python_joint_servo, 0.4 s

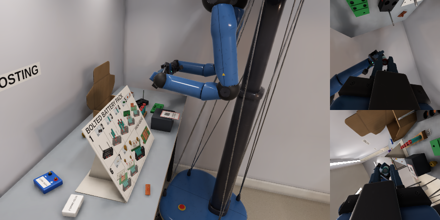R joints 9 -5 89 83 -93 8, 413 -42 209, 8 99 -12, -24 -9 -97, 30. L joints -2 -25 114 68 -58 69, 389 28 210, 50 -80 -33, 81 29 51, 17. Torso joints 804. Base. Camera -169 1193 652, 35 -83 -44, -90 -43 10
right.servo_j([0.149, -0.086, 1.562, 1.447, -1.628, 0.135])
right.gripper.move(0.030)
left.servo_j([-0.040, -0.433, 1.997, 1.179, -1.013, 1.211])
left.gripper.move(0.017)
torso.move(0.804)
base.move(0.000, 0.000, 0.000)

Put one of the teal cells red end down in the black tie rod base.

right.servo_j([0.107, -0.108, 1.586, 1.450, -1.583, 0.142])
left.gripper.move(0.013)
